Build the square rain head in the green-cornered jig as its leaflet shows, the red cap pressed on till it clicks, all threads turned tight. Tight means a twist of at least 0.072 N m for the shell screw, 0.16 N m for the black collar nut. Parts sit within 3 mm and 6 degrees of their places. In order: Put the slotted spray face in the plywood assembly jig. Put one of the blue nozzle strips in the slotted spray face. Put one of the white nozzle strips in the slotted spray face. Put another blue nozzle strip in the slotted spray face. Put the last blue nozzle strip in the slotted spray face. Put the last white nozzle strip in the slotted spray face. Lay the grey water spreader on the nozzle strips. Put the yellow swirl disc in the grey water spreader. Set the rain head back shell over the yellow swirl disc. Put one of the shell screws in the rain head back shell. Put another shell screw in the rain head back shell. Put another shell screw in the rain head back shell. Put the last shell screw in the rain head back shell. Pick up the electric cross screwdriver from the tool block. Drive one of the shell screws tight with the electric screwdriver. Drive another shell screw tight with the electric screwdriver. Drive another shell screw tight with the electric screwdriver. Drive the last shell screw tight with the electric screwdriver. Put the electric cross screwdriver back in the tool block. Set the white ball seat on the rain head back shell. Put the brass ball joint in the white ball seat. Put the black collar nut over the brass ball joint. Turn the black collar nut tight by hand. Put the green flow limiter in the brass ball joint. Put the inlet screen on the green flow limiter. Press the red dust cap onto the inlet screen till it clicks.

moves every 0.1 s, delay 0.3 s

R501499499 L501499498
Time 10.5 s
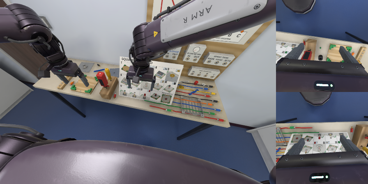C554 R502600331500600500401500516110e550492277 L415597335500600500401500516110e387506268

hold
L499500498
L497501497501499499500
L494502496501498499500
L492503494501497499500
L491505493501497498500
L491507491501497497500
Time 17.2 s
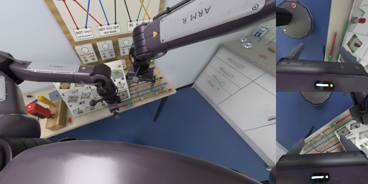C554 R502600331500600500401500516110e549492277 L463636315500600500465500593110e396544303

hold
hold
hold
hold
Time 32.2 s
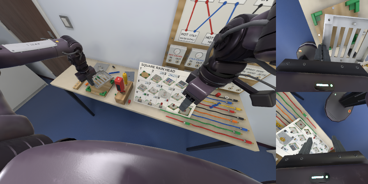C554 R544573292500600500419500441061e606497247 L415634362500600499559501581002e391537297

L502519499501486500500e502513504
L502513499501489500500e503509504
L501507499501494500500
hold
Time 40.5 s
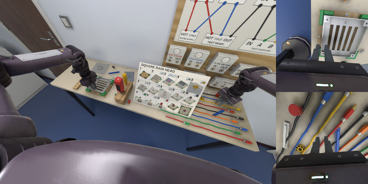C554 R646651334500600500538500407014e617551270 L414641362500600500532500595014e389542297

R496494465500499501500
R497503476 L499499499
R498512489
R498510497
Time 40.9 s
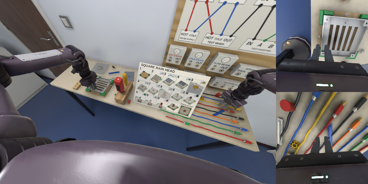C554 R645647323500600500538500407014e625548255 L414640362500600500532500595014e389542297

R499503499
hold
hold
hold
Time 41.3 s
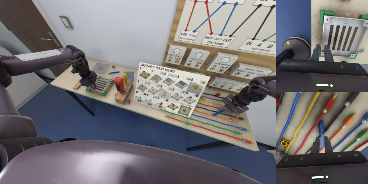C554 R644651319499600500539500408014e625549253 L414641362500600500532500595014e389542297

hold
R499506500500500499500
R499512499
R500512499
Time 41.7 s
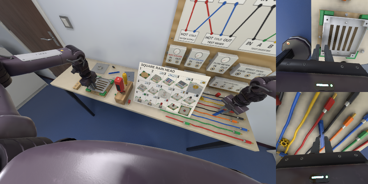C554 R644651318499600500538500408014e626549254 L414640362500600500532500595014e389542297

R500509498
R500505498
R499501499
hold
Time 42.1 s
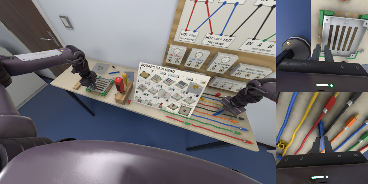C554 R644655318500600500538500408014e625551255 L414641362500600500532500595014e389542297

hold
R499499499500499500486
hold
hold
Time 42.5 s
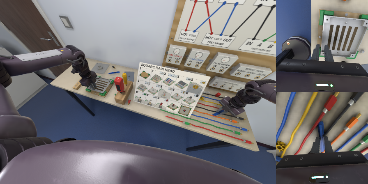C554 R644656318500600500538500408014e625551255 L414640362500600500532500595014e389542297

hold
hold
hold
R499497499500501500500
